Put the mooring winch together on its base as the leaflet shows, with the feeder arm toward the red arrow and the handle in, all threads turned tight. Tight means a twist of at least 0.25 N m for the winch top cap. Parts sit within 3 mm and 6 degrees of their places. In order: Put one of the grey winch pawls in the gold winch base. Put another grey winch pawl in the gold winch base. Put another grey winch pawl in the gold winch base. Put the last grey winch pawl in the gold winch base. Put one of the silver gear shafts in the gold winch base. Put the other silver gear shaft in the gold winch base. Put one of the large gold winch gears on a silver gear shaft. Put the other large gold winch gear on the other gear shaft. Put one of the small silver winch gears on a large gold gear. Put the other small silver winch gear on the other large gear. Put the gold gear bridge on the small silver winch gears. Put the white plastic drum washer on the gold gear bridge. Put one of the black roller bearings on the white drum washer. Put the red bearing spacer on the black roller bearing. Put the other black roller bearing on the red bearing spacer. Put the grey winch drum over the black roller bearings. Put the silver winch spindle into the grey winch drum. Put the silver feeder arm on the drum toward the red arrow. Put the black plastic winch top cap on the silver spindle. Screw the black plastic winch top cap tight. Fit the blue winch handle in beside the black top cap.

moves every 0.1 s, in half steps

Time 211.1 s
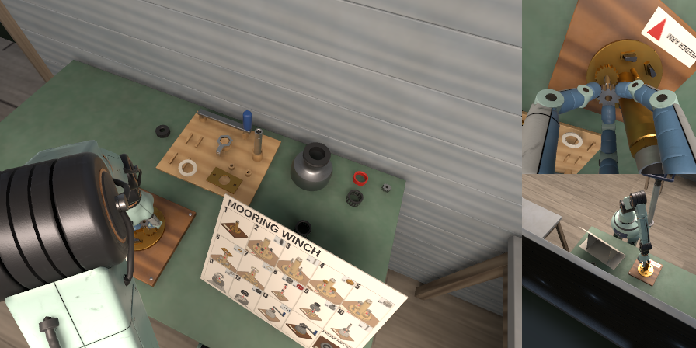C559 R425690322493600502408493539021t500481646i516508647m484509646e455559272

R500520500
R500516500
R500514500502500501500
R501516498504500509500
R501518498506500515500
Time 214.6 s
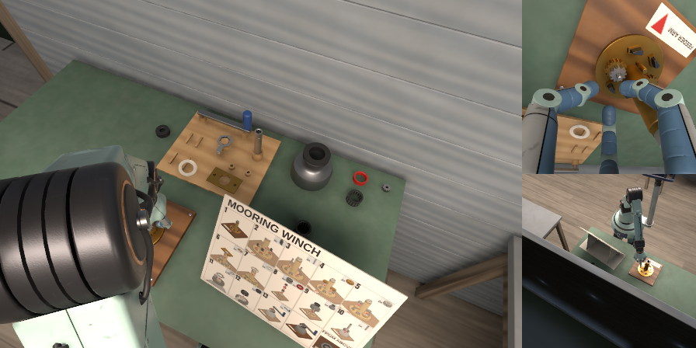C559 R433683323484598508410482540027t500479647i519511647m481511647e463554266

R565434542501512496500t500506500i495497500m505497500
R568430544503514493500t500506500i495497500m505497500
R567432542503514493500t500506500i495497500m505497500
R574434544503514493500t500506500i495497500m505497500
R578440543503512493500t500506500i495497500m505497500
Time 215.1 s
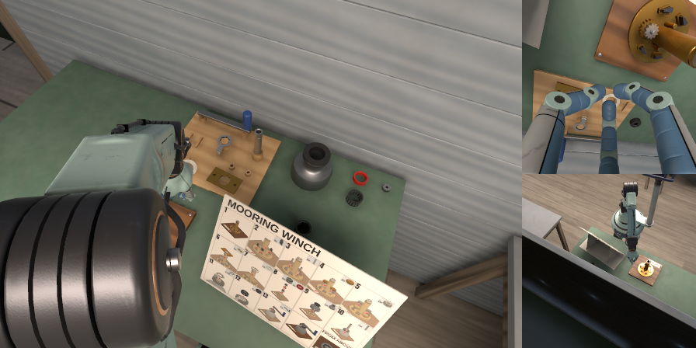C559 R452665334490599512415485551011t500488647i512507647m488507647e471549259

R584450542503514493500t500506500i495497500m505497500
R589460539503514493500t500506499i495497499m505497499
R595470537503516493500i495497499m505497499
R598482534504516493500t500504498i495497497m504497497
R600496532504514493500t500504498i495497497m505497497
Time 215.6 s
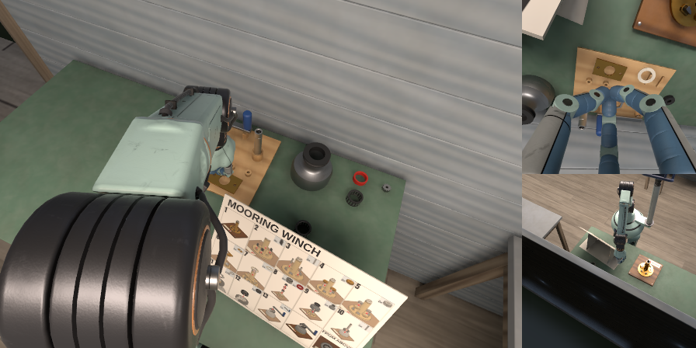C559 R477654345497599515422488562000t500493647i507504647m493504647e478549259

R603506529504514493500t500505498i495497497m505497497
R603516525505514495500
R599526520505514495500
R601534517504514493500
R598538516505512495500
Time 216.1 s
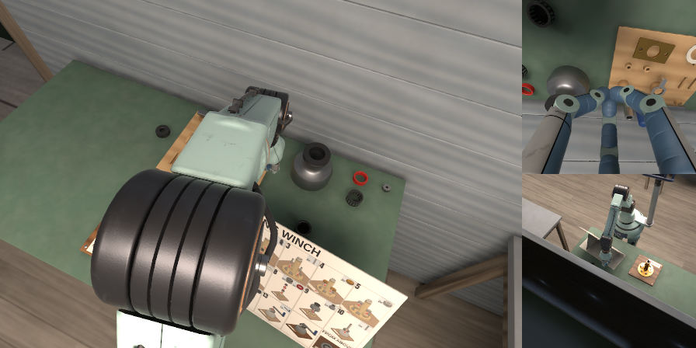C559 R506660351504598519430489571000t500494647i507505647m493505647e487554266

R600540515505512495500
R600540515505514495500
R598542516505514495500
R596540516507512494500
R600540515507512494500
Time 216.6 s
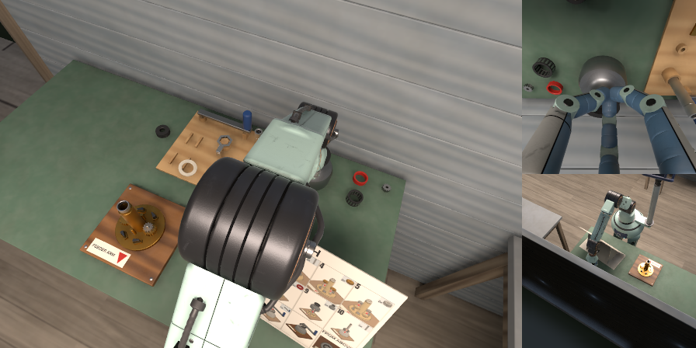C559 R533671356510597522439488578000t500494647i507505647m493505647e498563274

R600540515505512495500t500503498
R596540516505512495500
R598540516507514494500
R598540514507514494500
R598540514507512496500
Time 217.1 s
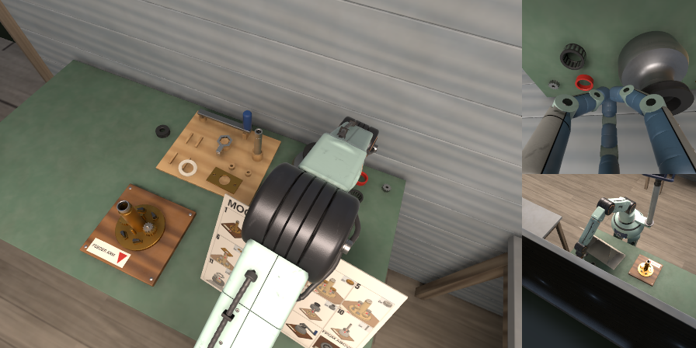C559 R561682359516595525448487585000t500493647i507504647m493504647e512576280

R598540516507512496500
R598540516507512494500
R596540516507512494500
R596540516507512496500
R596540516507512496500
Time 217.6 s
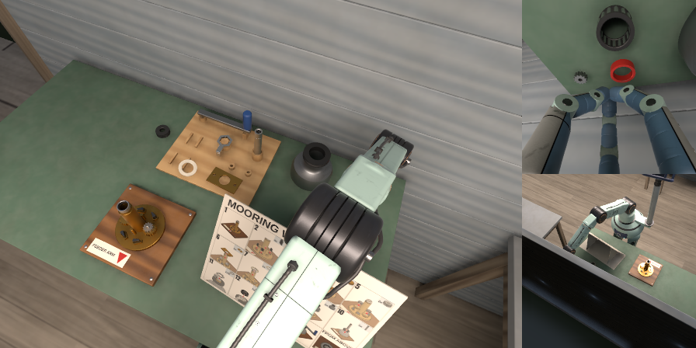C559 R588692363522593528458483589000t500493647i507504647m493504647e526596284

R592538515507512496500
R579532512507510496500
R558524511505506497500
R530512507
hold
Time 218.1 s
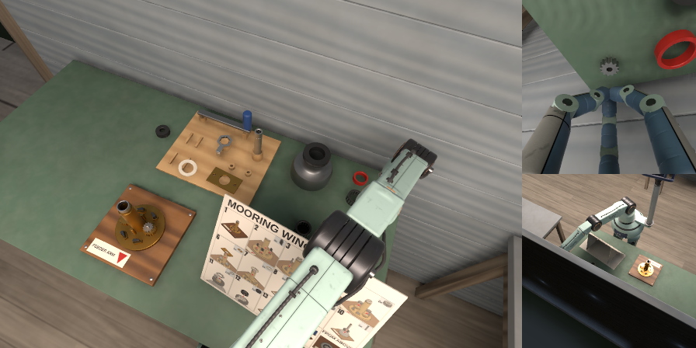C559 R607700366526592530464480591000t500493647i507504647m493504647e534618285

R500500502
hold
hold
R503524503503502497500
R504546507507502494500
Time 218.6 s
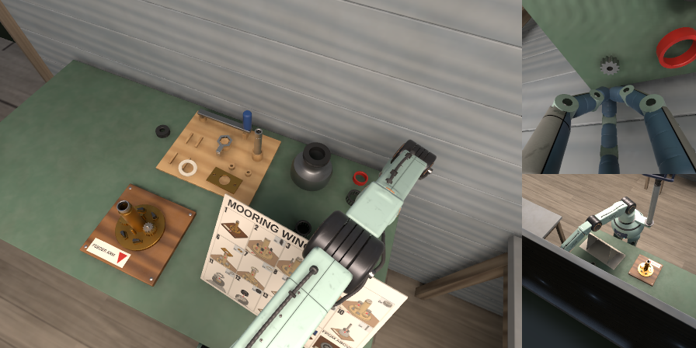C559 R607702367527591531464479591000t500493647i507504647m493504647e534619285

R501548506
R500534502
R495518495497500503500i496498497
R489510486493500506500
R483508479488500511500t500506497i492495495m509495495
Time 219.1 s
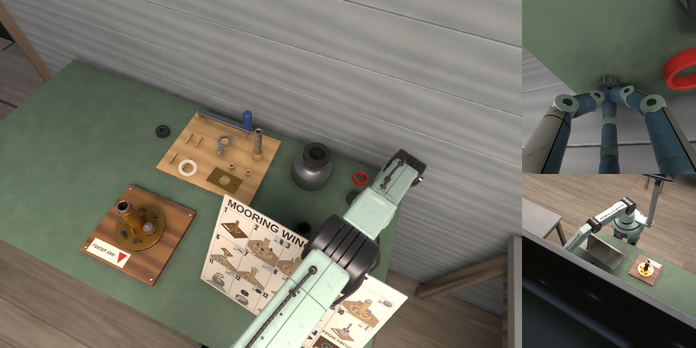C559 R606709366527591531465479591000t500494646i506505646m493505647e535623286

R479508474485500514500t500510495i488492493m513492492
R477508473485500514500i488491493
R477506473485500514500
R477506473483500514500
R477508473483500514500
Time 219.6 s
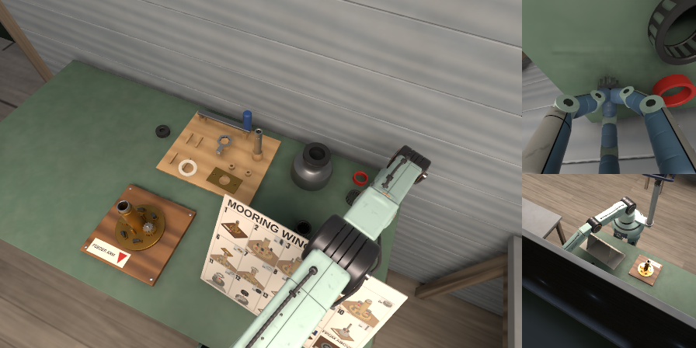C559 R600709359516597519467488593000t500495646i505505646m493505647e535624285

R477508473484500512500
R475508473484500512500
R475508473485500514500
R478506474486500511500
R485492481492500508500
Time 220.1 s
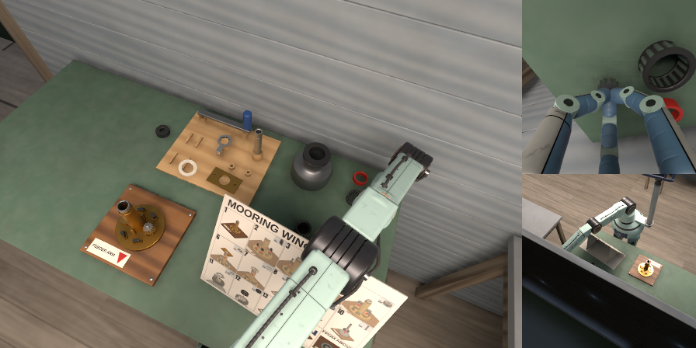C559 R594709352506600506468496595000t500495646i505505646m493505647e535624286

R491478490
R497478497m513492492
R498490499
hold
hold
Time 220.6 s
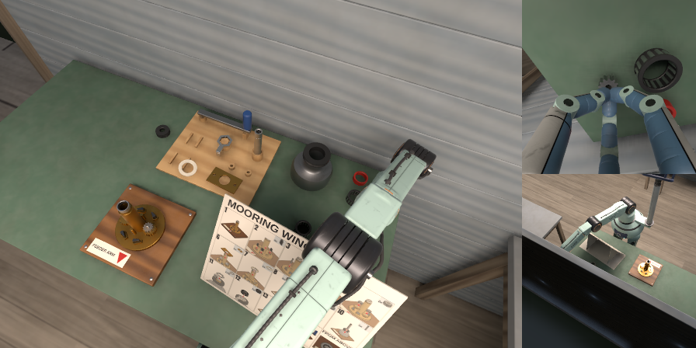C559 R593706351504600505468497595000t500495646i506505646m494504647e534620285

R502496500498478499500m512492492
R502492501497456497500t500502497i495496495m506496495
R500490502497448497500t500489500i507503499m493503499
R500490500497446497500t500481500i516508500m485508500
R500490500497448497500t500482501i516509501m485509501
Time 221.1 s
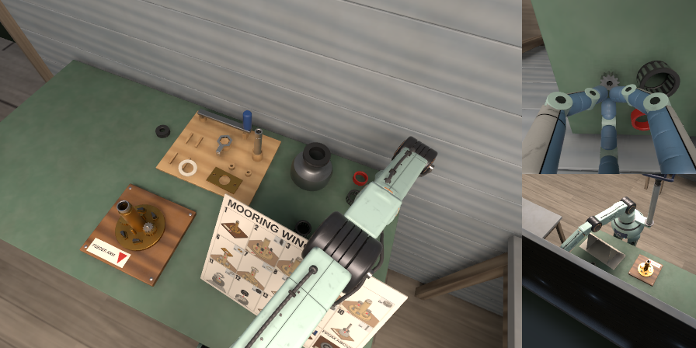C559 R593704351505600504435500576010t500486646i511506645m489506645e534620285

R500490500497448497500
R500492502497448497500
R500492502497456497500
R500496500497474497500
R500498500
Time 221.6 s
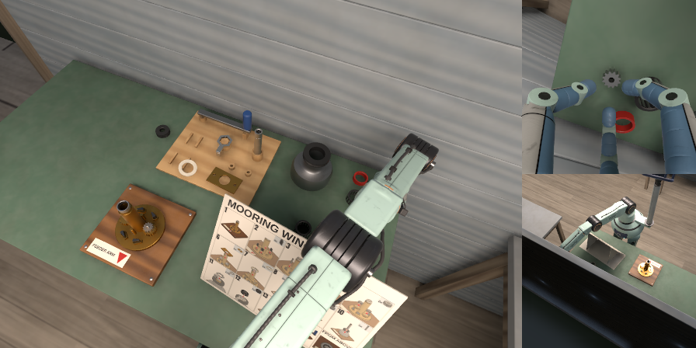C559 R594702351506600504410504544036t500474647i523513646m478513647e534618285

R500500500500498500500
R500500500
hold
R500504500
R500524500500502500500
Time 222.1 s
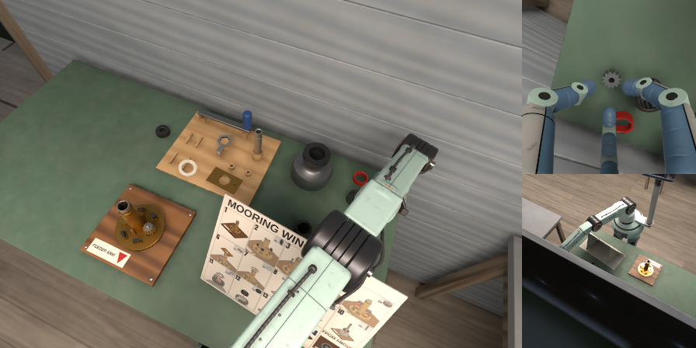C559 R594702351506600504410504543036t500474647i523513646m478513647e534618285

R498544500
R498550500
R500540502
R500526500
hold
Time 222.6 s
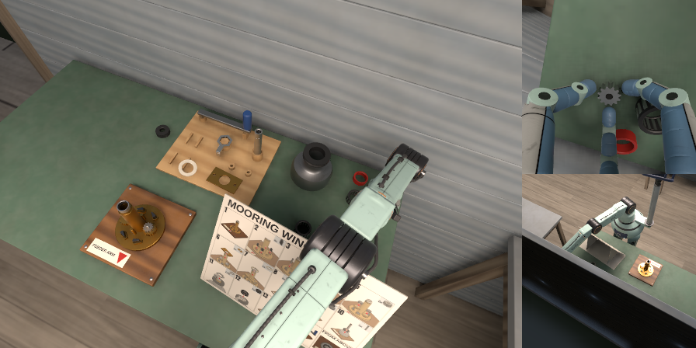C559 R593712351506600504410504544036t500474647i522513646m478513647e534626286

hold
Rt500505500i498498501m505497500
hold
Rt500505500i497498501
Rt500505500i497498501m505497500
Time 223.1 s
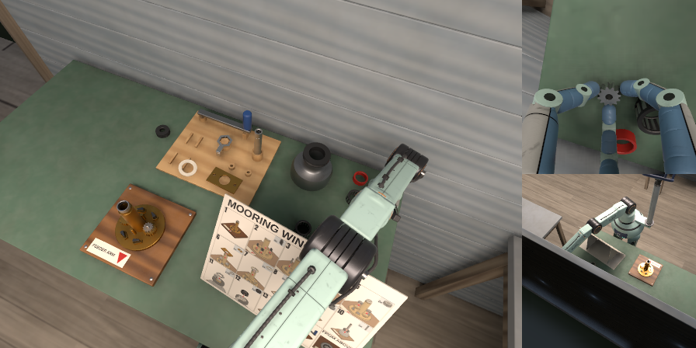C559 R593712351506600504410503544027t500479647i520512646m482510647e534626286

Rt500505500i496498501m505497500
Rt500506500i496498500m505497500
Rt500502499i499499499m502499499
Rt500505497i494497497m506496496
Rt500507496i491495496m510494494
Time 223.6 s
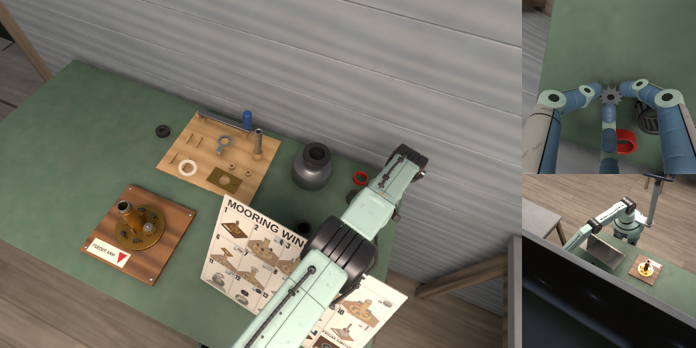C559 R593712351506600504410503544022t500482647i519511646m485509647e534626286

Rm509495495
R500496500i492495497
R500484500
R500472502i491495496
R500468500
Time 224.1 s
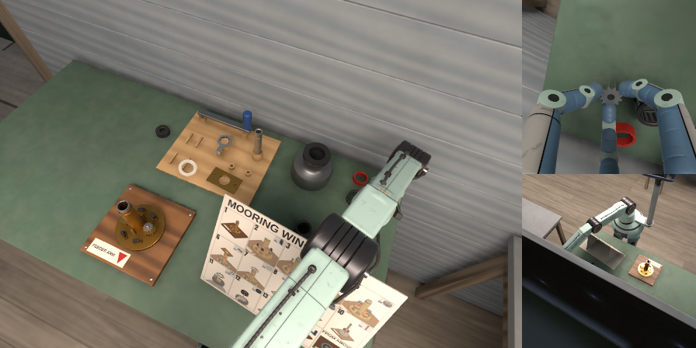C559 R593708351506600504410504544022t500483646i519511646m485509646e534623286

R500478500
hold
hold
hold
R491470498500504500500
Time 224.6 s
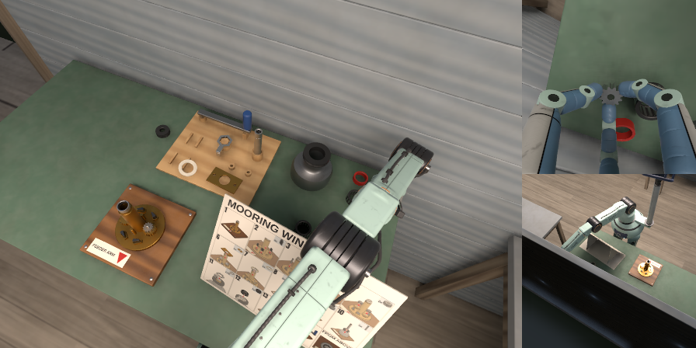C559 R593706351506600504411504545022t500483646i519511646m485509646e534621286

R483438498500506502500
R477412497500508502500
R472400496500512500500
R470394495498512500500
R470396495499512502500m508497496
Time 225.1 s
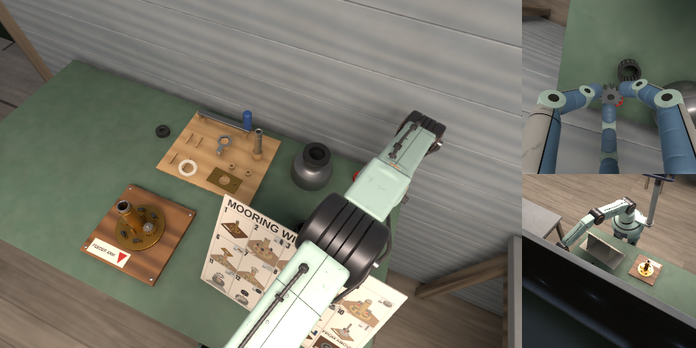C559 R586680351506600504415503553021t500483646i519511646m485509646e529599284

R468398495499512502500
R462398497499512502500
R454400495500512502500
R445406492500514500500
R433416493498514500500
